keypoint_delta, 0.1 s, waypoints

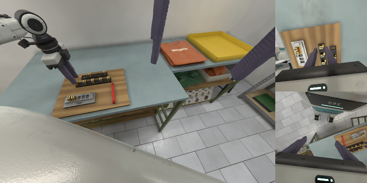R 100 96 138, 0 100 0, -95 0 31, 128. L -350 362 364, 0 100 0, -21 0 98, 36. Base. Camera 430, 0 80 61, 100 0 0

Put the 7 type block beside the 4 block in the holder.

R500500500 L500520500500500500500500500 B500500500
